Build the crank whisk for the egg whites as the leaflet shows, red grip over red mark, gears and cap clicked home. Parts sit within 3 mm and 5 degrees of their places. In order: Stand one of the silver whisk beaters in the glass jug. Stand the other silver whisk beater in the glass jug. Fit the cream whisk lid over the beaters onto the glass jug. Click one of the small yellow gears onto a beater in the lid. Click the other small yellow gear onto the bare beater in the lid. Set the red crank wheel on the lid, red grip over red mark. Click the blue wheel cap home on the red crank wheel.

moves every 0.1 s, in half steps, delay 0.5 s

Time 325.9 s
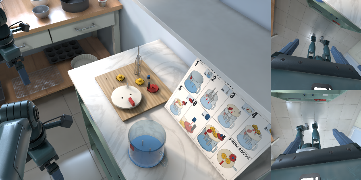C547 R443654323500600500570500429110e458582251 L401646401500600500570500429110e331601427

hold
B503500496
B510500485
B520501471
B530501457
B537500445
B543499436
B548499430
B550499427
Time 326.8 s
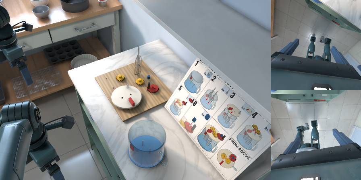C547 R445653322501600501568500427110e458582250 L405645401500600500568500427110e334601428

B549499428
B545499432
B540500439
B534500448
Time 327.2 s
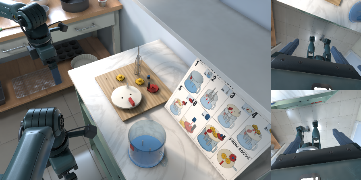C547 R459654318501600500554500416110e459582245 L434646403500600500555500416110e365601441

B526500461
B517500475
B507500490
hold
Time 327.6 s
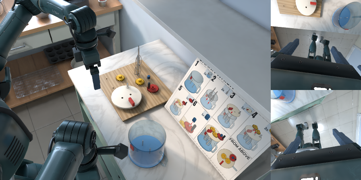C547 R475654310500600500535500406110e460582239 L469646398499600500536500407110e410601449

hold
hold
hold
L504508524501496496460
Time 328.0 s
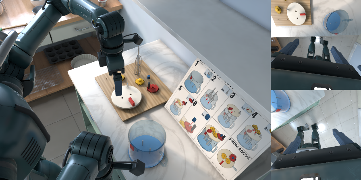C547 R482654304500600500525500403110e459582234 L485646392499600500526500403110e436601450

L507518550502494491460
L511528579504490489460
L514534597504488487460
L516536605505488485460e439538544
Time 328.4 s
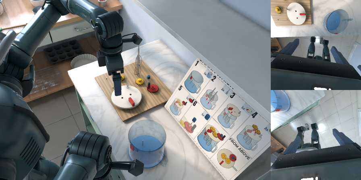C547 R481654304501600500525500403110e459582234 L484646392500600500526500403110e436601450

L516538605507488484460e440532536
L516538605507486484461e441532531
L516536605505486485500
L516538607507488484500
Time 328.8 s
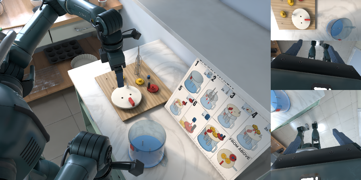C547 R482654304501600500525500403110e459582234 L486650405506600502531500405084e431605455

L516538607507488484500
L516540607508486486500
L516540605510486486500
L517540603510488486500
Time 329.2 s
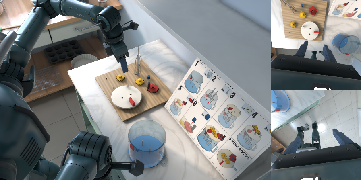C547 R482654304501600500525500403110e459582234 L490658428517598507540500408048e418613463

L519542600508488486500
L519546590508488488500
L520548572506492491500e496506501
L516542542503496495500e506500499
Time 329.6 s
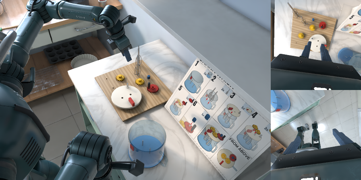C547 R482654304501600500525500403110e459582234 L493667452526595515549500413031e408621468

L514532518502498498500e512506500
L511520504e510508500
L506510501e504500499
hold
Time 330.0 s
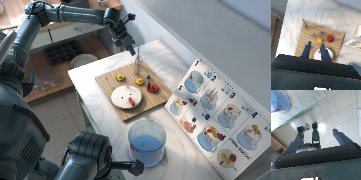C547 R482654304501600500525500403110e459582234 L497677472533592523556500417031e404626469

L500498500
hold
hold
hold
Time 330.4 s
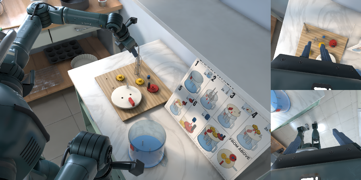C547 R482654304501600500525500403110e459581234 L500683476534591524557500418031e405627469

L514534508
L527566515500500498497
L528570517
L521552514500500500471
L511528506
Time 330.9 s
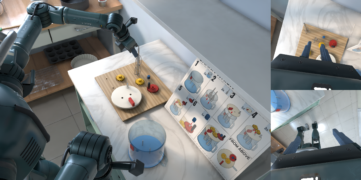C547 R482654304501600500525500403110e459582234 L500683477534591524557500418031e406627469

L504512501
hold
hold
hold
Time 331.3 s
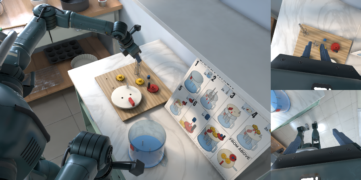C547 R482654304501600500525500403110e459582234 L504695480535591524557500418024e411629468

L500484500
L500466500
L500446500
L501434496
L503432473500498500500
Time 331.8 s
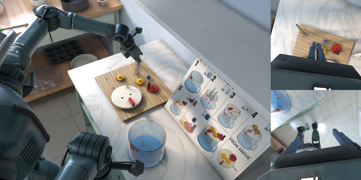C547 R482654304501600500525500403110e459582234 L505698480535591524557500418007e413630468

L505436448500496500500
L506440426500494500500e515470493
L508446413500492500500
L509450407500490500500
